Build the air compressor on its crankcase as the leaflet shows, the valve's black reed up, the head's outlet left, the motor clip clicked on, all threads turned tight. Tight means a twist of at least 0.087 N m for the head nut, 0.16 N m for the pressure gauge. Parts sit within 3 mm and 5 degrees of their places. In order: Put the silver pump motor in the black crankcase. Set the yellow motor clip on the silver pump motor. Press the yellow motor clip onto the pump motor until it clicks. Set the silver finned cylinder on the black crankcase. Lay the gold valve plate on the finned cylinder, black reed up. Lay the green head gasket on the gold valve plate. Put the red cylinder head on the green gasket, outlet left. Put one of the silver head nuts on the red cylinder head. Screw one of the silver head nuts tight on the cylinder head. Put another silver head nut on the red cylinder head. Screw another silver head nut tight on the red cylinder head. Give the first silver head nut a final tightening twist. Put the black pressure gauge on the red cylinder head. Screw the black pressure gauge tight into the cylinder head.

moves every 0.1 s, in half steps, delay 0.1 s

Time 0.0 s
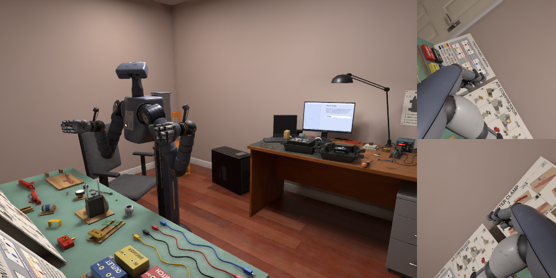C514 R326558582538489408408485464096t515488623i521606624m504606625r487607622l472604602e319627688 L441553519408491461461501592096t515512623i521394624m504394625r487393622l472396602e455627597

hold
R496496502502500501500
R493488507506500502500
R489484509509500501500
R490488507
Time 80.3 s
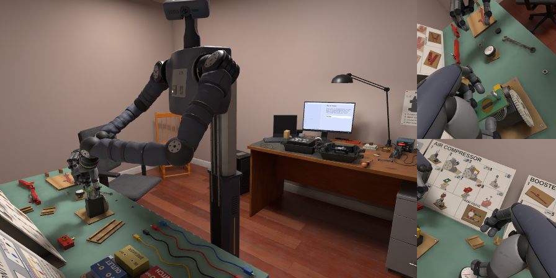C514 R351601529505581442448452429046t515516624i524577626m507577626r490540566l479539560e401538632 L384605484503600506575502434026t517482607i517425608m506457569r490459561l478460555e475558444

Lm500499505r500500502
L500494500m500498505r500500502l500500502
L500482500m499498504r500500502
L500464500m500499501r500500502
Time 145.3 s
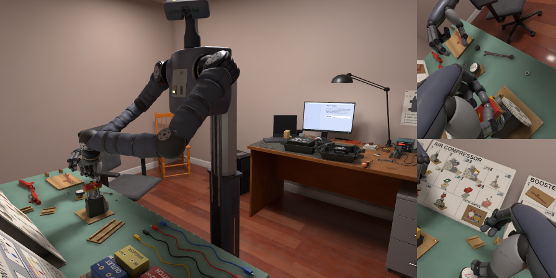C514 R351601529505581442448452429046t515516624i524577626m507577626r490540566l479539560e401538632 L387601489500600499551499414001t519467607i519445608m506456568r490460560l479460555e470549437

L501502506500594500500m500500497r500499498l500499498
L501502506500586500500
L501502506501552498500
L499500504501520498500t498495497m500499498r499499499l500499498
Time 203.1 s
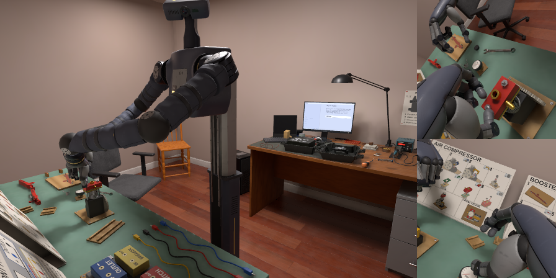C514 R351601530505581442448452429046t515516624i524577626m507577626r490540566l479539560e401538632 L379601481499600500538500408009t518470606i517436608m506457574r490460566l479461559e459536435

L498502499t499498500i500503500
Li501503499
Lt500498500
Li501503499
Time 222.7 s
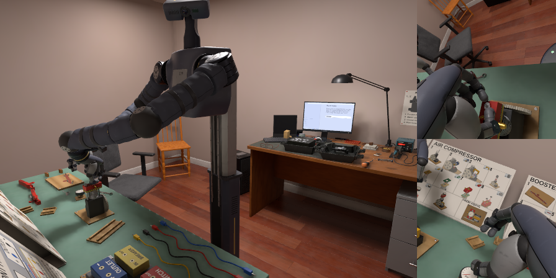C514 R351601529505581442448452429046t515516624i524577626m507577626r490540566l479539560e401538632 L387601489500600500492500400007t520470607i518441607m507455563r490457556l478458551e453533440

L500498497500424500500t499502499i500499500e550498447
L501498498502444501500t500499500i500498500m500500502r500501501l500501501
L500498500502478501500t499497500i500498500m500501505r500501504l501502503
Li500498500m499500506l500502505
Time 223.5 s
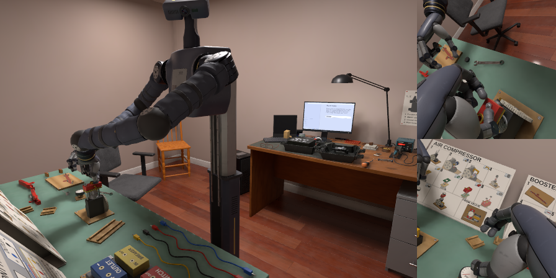C514 R351601530505581442448452429046t515516624i524577626m507577626r490540566l479539560e401538632 L387600489500600500532500405007t518469607i518437608m506456572r490459564l478460556e461533431

L501500498500466500500m500500502l500500502
L501500498500444500500m500500501
L501500498500430500500l501500502e543524481
L501500498502422501500e557566503
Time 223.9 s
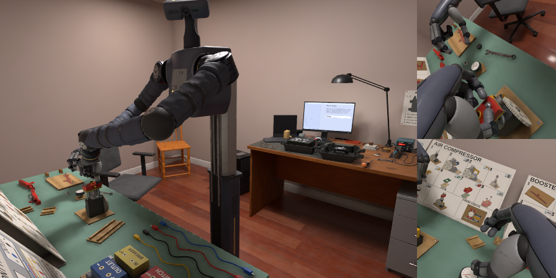C514 R351601529505581442448452429046t515516624i524577626m507577626r490540566l479539560e401538632 L387600488501600500559499420007t518469607i518437608m506456574r490459566l478461558e464533428

L502500497500418500500e555576519
L501498496499430502500
L500500497499450502500
L498506499500472500500
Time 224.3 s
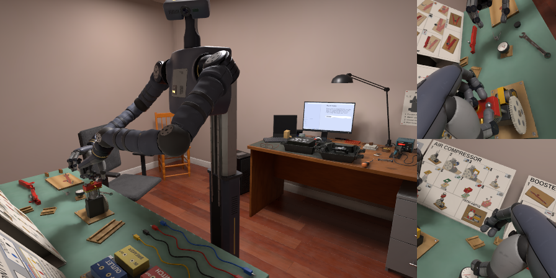C514 R351601529505581442448452429046t515516624i524577626m507577626r490540566l479539560e401538632 L387600488500600500592500461007t518469607i518437608m506456574r490459566l479461559e474545430

L498510499
L500512500
L503512500t499497500i500503500
L503514500t499495500i500504501
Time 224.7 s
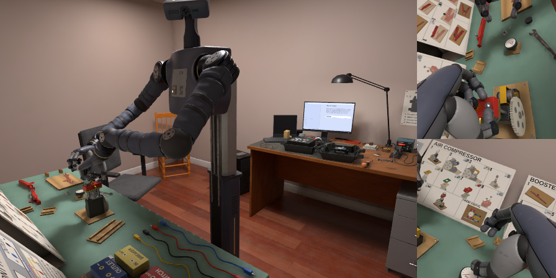C514 R351601529505581442448452429046t515516624i524577626m507577626r490540566l479539560e401538632 L387601488500600501595501468007t518469606i518438607m506456574r490459566l479461559e475548432

Li500504501
Lt500502501i500504501
Li500504501
Li500504501
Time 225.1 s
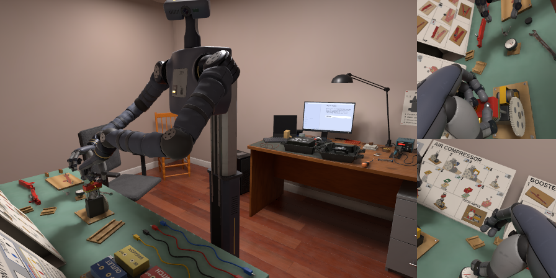C514 R351601529505581442448452429046t515516624i524577626m507577626r490540566l479539560e401538632 L387601488499600501595501468003t517467606i519443607m506456574r490459566l479461559e475548432

Li500504501
Li500504501
Lt500497500i500501500
Lt500496499i500501499m500500499r500500499l500500499
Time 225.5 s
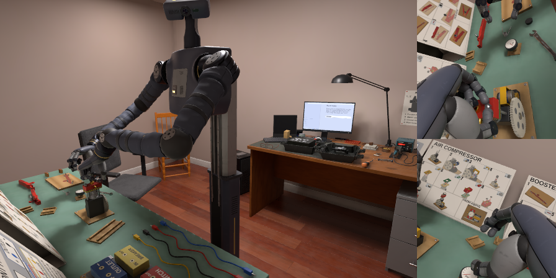C514 R351601530505581442448452429046t515516624i524577626m507577626r490540566l479539560e401538632 L387601488499600501595501468002t517469606i519447607m506456574r490459566l479461559e475548432

Lt501495499i501502499m500500498r500500498
Li501504499l500500498
Li501505498m500500498r500500498
hold
Lt500496498i500506498m500500498r500500498l500500499
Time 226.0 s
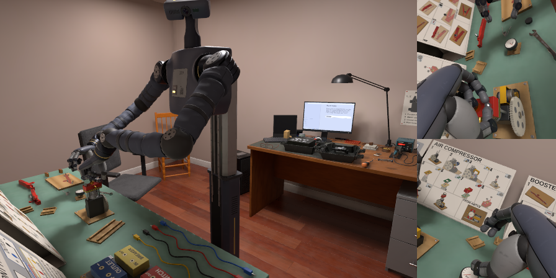C514 R351601529505581442448452429046t515516624i524577626m507577626r490540566l479539560e401538632 L387601488499600501595501468000t518466606i519445607m506456572r490459564l479461558e475548432

Lt501495497i501507497
hold
Lt501494497i502508496m500500499l500500499
hold
Lt500492496i501509495m500500499r500499499l500499499
hold
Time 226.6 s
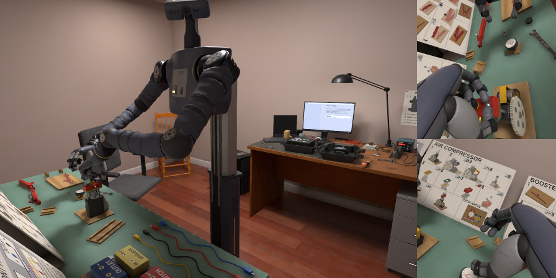C514 R351601529505581442448452429046t515516624i524577626m507577626r490540566l479539560e401538632 L387601488499600501595501468000t518466606i521445607m506456570r490460562l478461556e475548432

Lt500491496i499510495m500500499
hold
Lt500490495i497511494m500500499r499500499l501500499
hold
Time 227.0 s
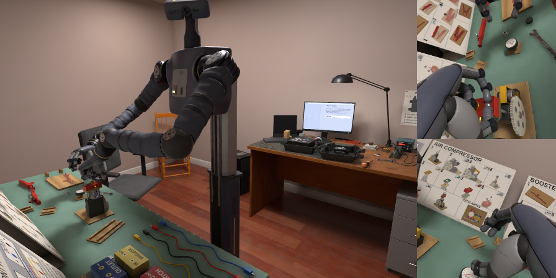C514 R351601529505581442448452429046t515516624i524577626m507577626r490540566l479539560e401538632 L387601488499600501595501468000t518466606i525447607m506456569r490459561l478460555e475548432

Lt502489494i496511493m500500499r500500499
hold
L498512496498512499500t504488493i499513492m500500499r500499499l500500499
L498512496498524499500
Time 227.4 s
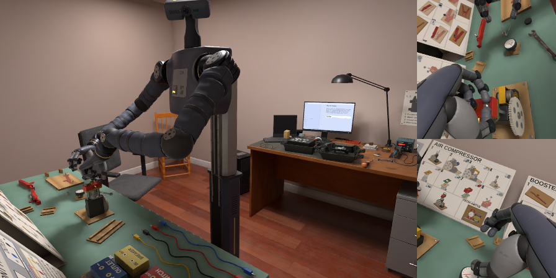C514 R351601530505581442448452429046t515516624i524577626m507577626r490540566l479539560e401538632 L387601488499600501595501468000t516466606i521446607m506456568r490459560l479460554e475548432

L498514496500530497500t505486492i501514491m500500499
L498514496500532497500
L498514496498532499500t504485491i502515490m500499499r500500499
L498514499498532499500
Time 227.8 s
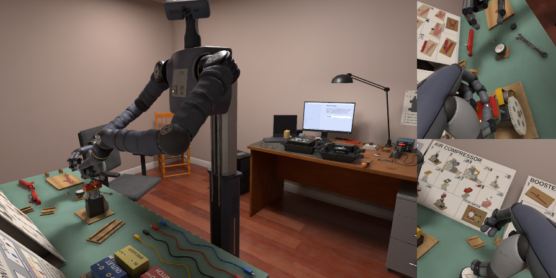C514 R351601529505581442448452429046t515516624i524577626m507577626r490540566l479539560e401538632 L387601488499600501587501450000t517466606i519445607m506456567r490458559l478460554e473544430

L500514500500534497500t503483490i503516489m500500499r500500499l500499499
L500514500500532497500
L500514500500520497500t502482489i504518488m500500499
hold
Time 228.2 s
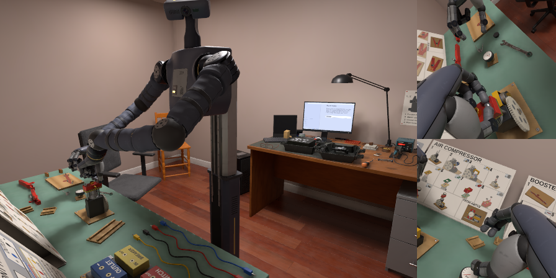C514 R351601529505581442448452429046t515516624i524577626m507577626r490540566l479539560e401538632 L387601488500600500573501431001t519466606i519445607m506456565r490458558l478459553e470540429

L501514498500504500500
Lt501480488i504519487m500500499r500499499l500500499
hold
L501514498500502497500t501479487i505520486r500499499
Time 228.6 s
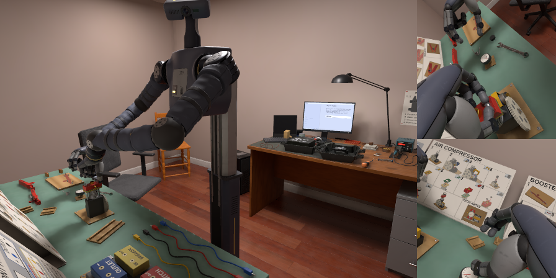C514 R351601529505581442448452429046t515516624i524577626m507577626r490540566l479539560e401538632 L387601488499600501570501429001t520466607i519445608m506456565r490458558l478459553e470540429

L500514500500512497500
L500514500500524497500t501478486i505521485m500499499r500500499
L500514500498532499500
L502514501498534499500
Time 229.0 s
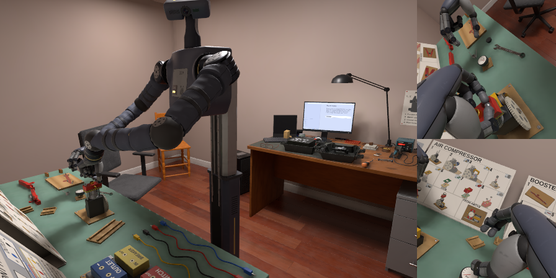C514 R351601529505581442448452429046t515516624i524577626m507577626r490540566l479539560e401538632 L387601488500600501564501423001t520466607i519445608m507455564r490457557l478459552e468540430

L502514501500534497500
L502516501500534497500
L503516500500534500500
L504514501500532500500
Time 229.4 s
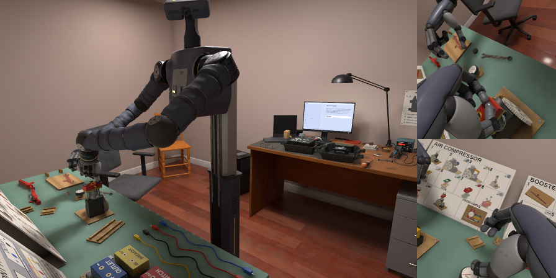C514 R351601529505581442448452429046t515516624i524577626m507577626r490540566l479539560e401538632 L387601489500600500544500410001t522466607i519445608m507455563r490457557l478459552e465539432

L504514501500520497500e486498510
L503514500500510497500e492498504
Le498502503
Lt497478485i505521483l500499499
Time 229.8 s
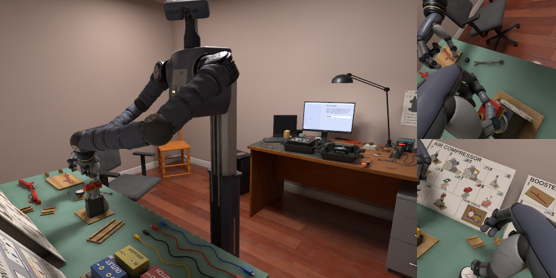C514 R351601530505581442448452429046t515516624i524577626m507577626r490540566l479539560e401538632 L387601489500600500530500405001t523466607i519445608m507455563r490457557l478459552e462538434

Lt499482490i504518487
Lt498493496i501507496l501500500
L503512500498504499500t500501500i500499500l500501501
L503508500t500502500i500498500
L503502500t500504501i499497500
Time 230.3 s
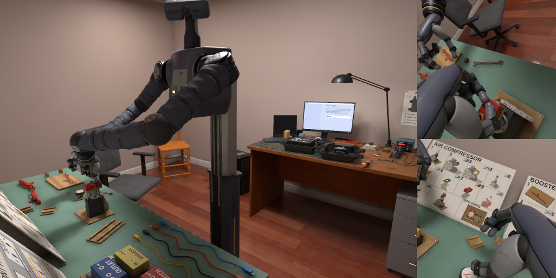C514 R351601529505581442448452429046t515516624i524577626m507577626r490540566l479539560e401538632 L387601489500600500529500404001t523466606i519445607m507455563r490457556l478458551e461538434

L503498500500494500500t500505502i499495501
L503496500502484501500t498505501i499492501m500501504r500501504l501501502
L502496497500456500500t495503500i499495500m500502507l501502503
L502498497500428500500t496500499m500502508l501502504e546522481
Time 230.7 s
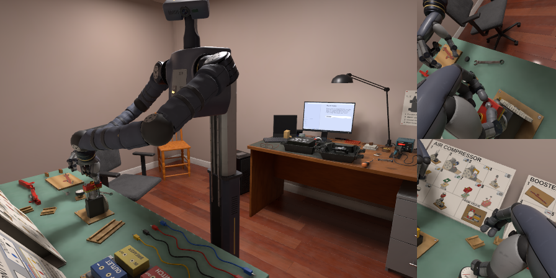C514 R351601529505581442448452429046t515516624i524577626m507577626r490540566l479539560e401538632 L387601489500600500534500406009t522471607i518439608m507455564r490458557l478459552e463538433

L501500498502438501500t497497499m500500506r500502504l501501505e545534492
L500500500502470501500m500500504r500502504
hold
Lt500499500r500500502l500500502
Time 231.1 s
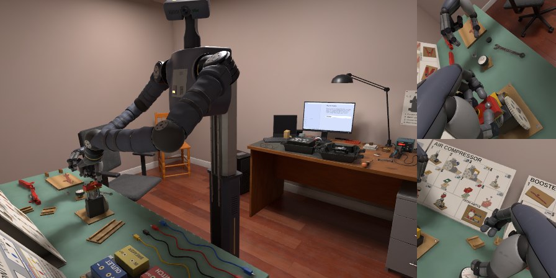C514 R351601529505581442448452429046t515516624i524577626m507577626r490540566l479539560e401538632 L387600488500600500566500425009t518471606i518437608m507457572r490459562l479461557e470542430

Lr500500502
hold
R501500498502502501500t500496500i500505500m500505500 L503496500t500503500i500498500
R501500498506504499500t500495500 L503486500
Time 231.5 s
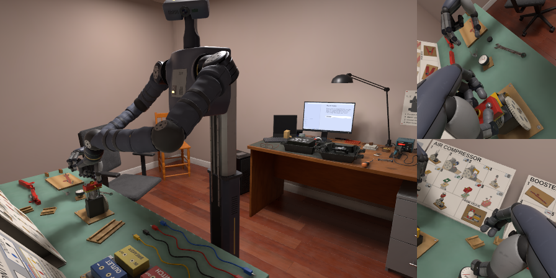C514 R351601529505581442448452429046t515516624i524577626m507577626r490540566l479539560e401538632 L387601488500600500567500426007t518469606i518437608m507457574r490460566l479461560e470542430

R500498497511508498500 L500474500i500498500
R497498493519516501500 L498458499
R496498492524520500500 L501448498500498500500m500500501
R495500494526522499500 L506448492502496501500
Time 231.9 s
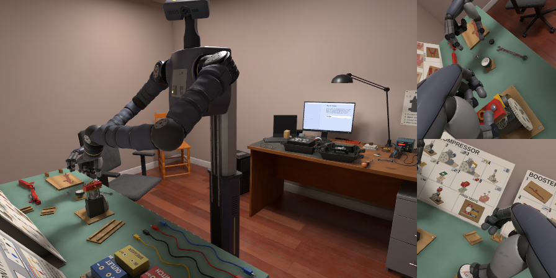C514 R351601529501586448443459429055t515512624i524582626m507582626r490540566l479539560e397534632 L387595488500600500567500426011t518472606i518435608m507457574r490460566l479461560e470540429

R493502495528524498500e450450477 L509456484505496503500
R495506497530524496500e462470473 L513462478508496506500
R495510494535528493500 L526462452514490512500
R493512493540532492500 L544464421518484520500
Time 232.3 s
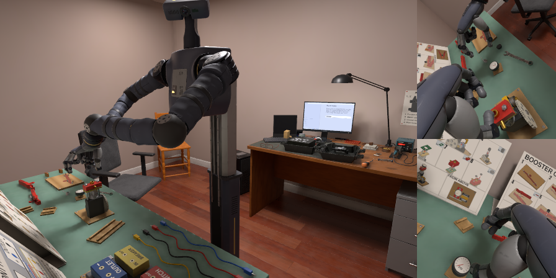C514 R349602528496594467430473434056t515511624i524582626m507582626r490540566l479539560e387524628 L389585485497600503569504428011t518472606i518434608m507457575r490460566l479461560e473537424

R494512491539530491500 L557472398521480522500
R497510490531524490500 L564478389521480522500
R497508493522518493500 L565486387520482524500
R497506498515512496500 L563490390519482526500
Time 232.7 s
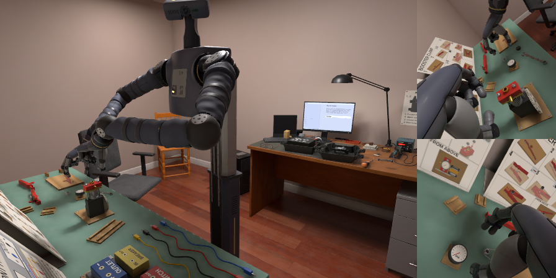C514 R348605528497600491417493445056t515511624i524582626m507582626r490540566l479539560e381524617 L397579469483598514575522438011t518472606i518434608m507457575r490460566l479461560e499536414

L559498400517482524500
L553504408515482523500
R499500502500500500500 L544510421512484521500
L535514437511486520500
